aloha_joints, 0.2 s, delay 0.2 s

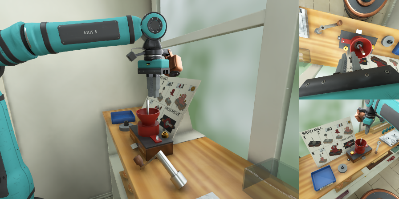R joints 11 -8 93 0 96 -36, 551 -99 229, 0 0 -100, -42 91 0, 15. Camera 328 -614 334, 36 91 -22, 93 -38 -3
[0.200, -0.147, 1.617, 0.001, 1.674, -0.637, 0.14]

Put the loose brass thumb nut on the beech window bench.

[0.187, -0.060, 1.582, -0.052, 1.756, -0.389, 0.38]
